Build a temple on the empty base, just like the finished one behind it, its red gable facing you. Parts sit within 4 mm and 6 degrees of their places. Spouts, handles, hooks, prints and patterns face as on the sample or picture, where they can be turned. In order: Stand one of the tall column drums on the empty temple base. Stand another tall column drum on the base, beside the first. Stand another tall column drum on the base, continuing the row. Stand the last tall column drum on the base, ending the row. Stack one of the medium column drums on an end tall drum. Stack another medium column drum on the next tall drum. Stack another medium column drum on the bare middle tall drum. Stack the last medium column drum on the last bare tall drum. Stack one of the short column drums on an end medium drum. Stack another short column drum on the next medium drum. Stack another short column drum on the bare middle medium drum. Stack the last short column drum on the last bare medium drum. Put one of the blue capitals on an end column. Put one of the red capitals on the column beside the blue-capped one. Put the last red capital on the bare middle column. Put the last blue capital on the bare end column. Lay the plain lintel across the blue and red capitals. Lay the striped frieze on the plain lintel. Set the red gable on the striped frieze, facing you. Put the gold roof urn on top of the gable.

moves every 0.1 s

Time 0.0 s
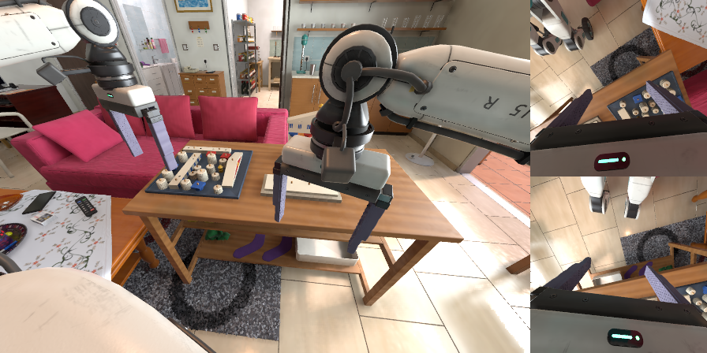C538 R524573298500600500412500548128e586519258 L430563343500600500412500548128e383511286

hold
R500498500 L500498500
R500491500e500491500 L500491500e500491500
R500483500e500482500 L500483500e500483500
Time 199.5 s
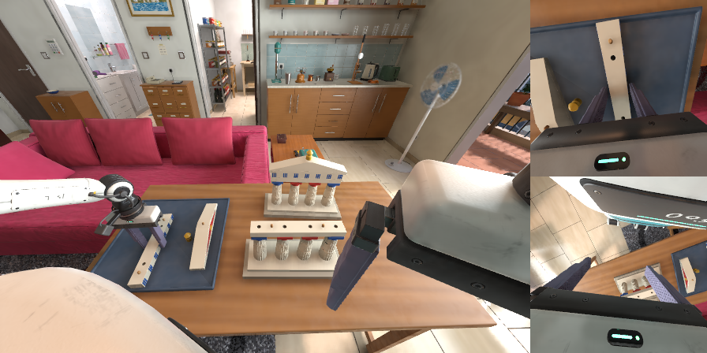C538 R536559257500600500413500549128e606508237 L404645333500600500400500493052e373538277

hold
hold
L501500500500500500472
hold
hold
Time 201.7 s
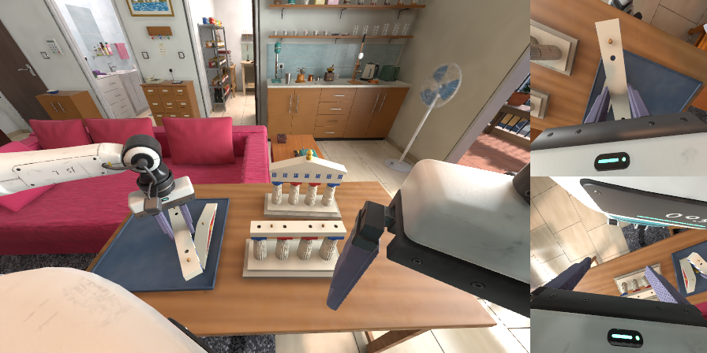C538 R536559257500600500413500549128e606508237 L443611322500600500416500446040e376540285

L540480493500482500500
L541481494500482499500
L541482495500481499500e527498535
Re501498499 L542484496500481499500e531495536
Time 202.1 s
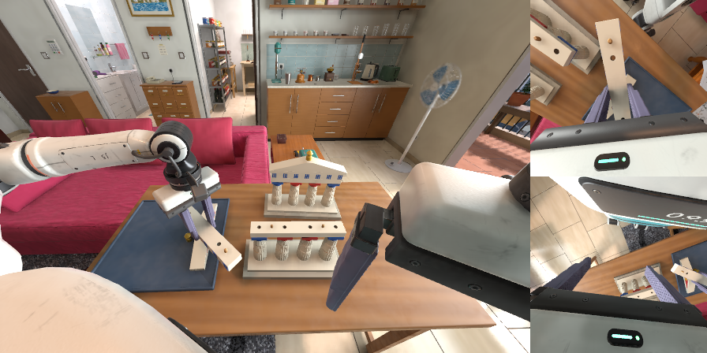C538 R536559257500600500413500549128e606508237 L462604320500600500435500424040e387541300

L543485498500482499500
L543486499500482500500
L544488500500482500500
L544490500500482499500
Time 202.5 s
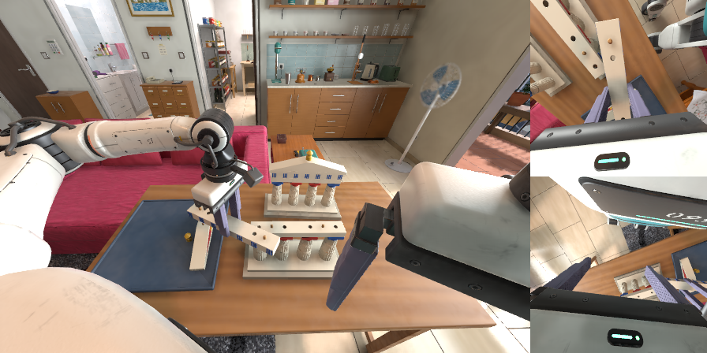C538 R536559257500600500413500549128e606508236 L478599319499600500455500411040e404539315

L544490501500482499500e542493522
Re500502501 L544492503500481499500e542492518
L545494504500482499500e542492515
L548495505500484499500e546496513
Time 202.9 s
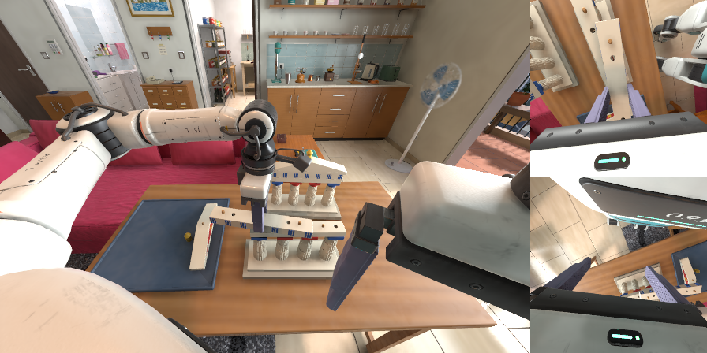C538 R536559257500600500413500549128e606508237 L501595321500600499485499401040e424536324

L551494506501485499500e549495510
L548497505501489499500
L543500505500494500500
L530504504
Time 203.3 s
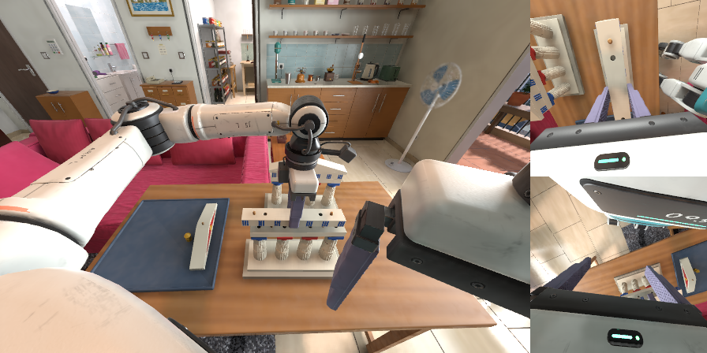C538 R536559257500600500413500549128e606508237 L521595323499600499499499400040e445534327

L517508502501499499500
L507507502
L502505501
L500502500
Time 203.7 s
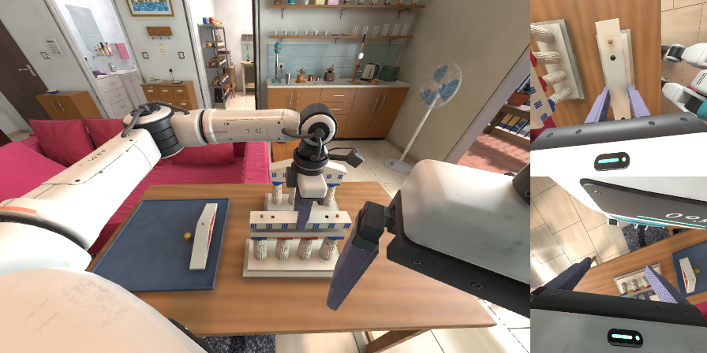C538 R536559257500600500413500549128e606508237 L524598323500600500500500400040e449536327

hold
hold
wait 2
L500502500
L499505500
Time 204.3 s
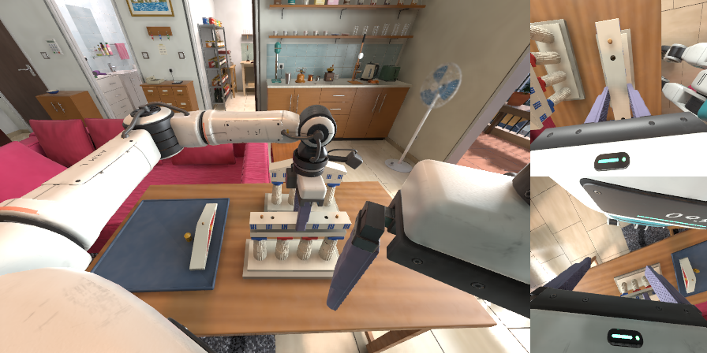C538 R536559257500600500413500549128e606508237 L524599323500600500500500400040e449536327

L499506500499500500500
L500506500
L500505500
L500504500
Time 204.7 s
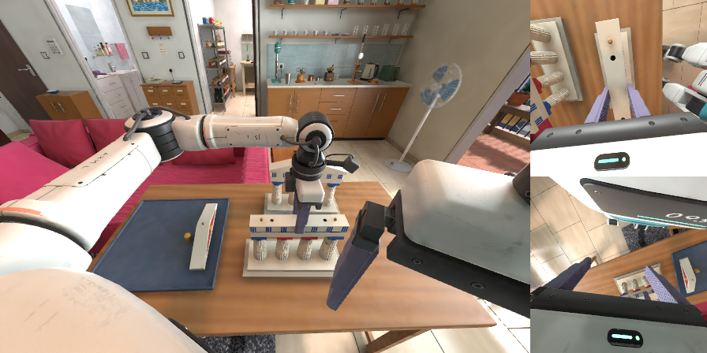C538 R536559257500600500413500549128e606508237 L523602323500600499500499400040e448538327

L500502500
hold
hold
L500500499500500500510
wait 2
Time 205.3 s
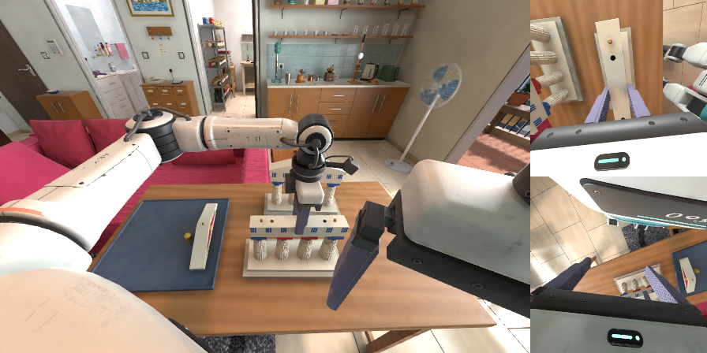C538 R536559257500600500413500549128e606508237 L524603323500600500500500400040e448538327

hold
hold
hold
L500499500
L499494500501500500500
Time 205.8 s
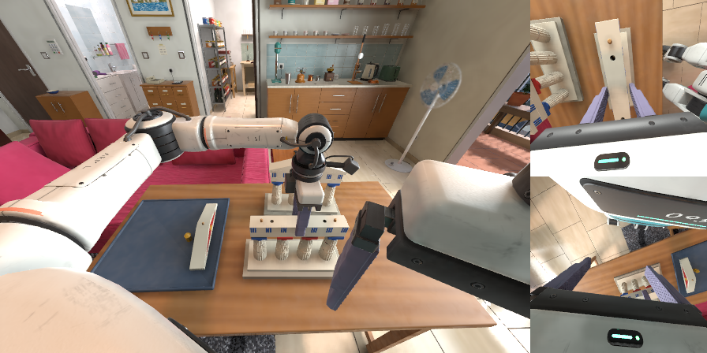C538 R536559257500600500413500549128e606508237 L523602323500600500500500400050e448538327

L498487500501500500508
L493476499
L486469498500499500500
L473470496500495500500
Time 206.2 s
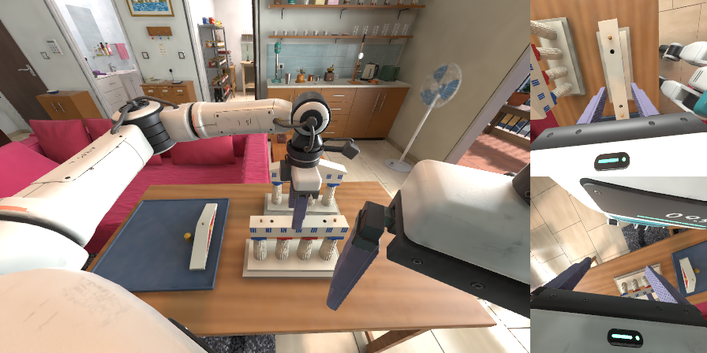C538 R536559257500600500413500549128e606508237 L520593323501600501501501400058e445534327

L462477495500491501500
L460487496500487501500
L464495499499483500500
L467502502499482500500
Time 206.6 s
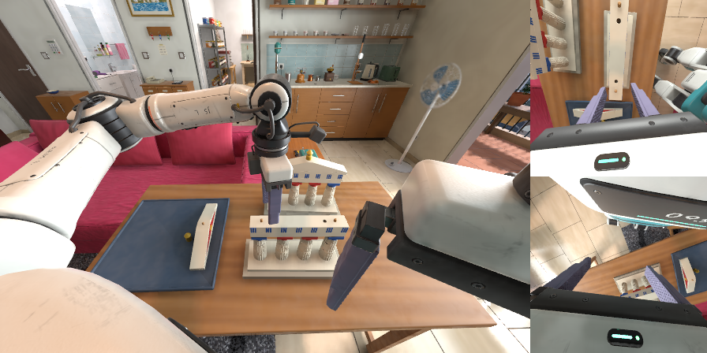C538 R536559257500600500413500549128e606508237 L502586322501600501523500403058e430532325

L469507505499481501500
L471510507500481501500
L472511508500482501500
L473512509500482501500e474504490
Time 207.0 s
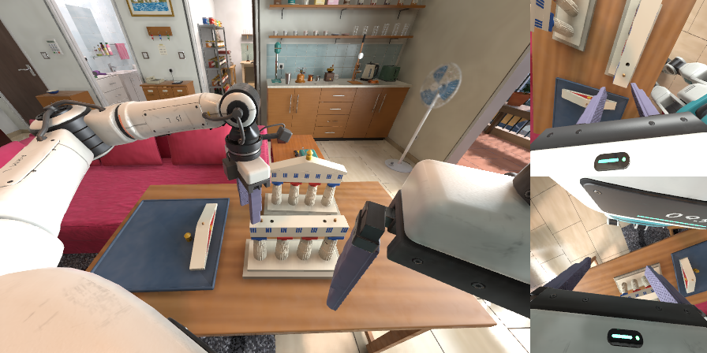C538 R536559257500600500413500549128e606508237 L489591325500600500550500413058e417534322

L473513510500481500500e474502488
L474514510500481500500
L475515511500482500500
L476516512500482500500
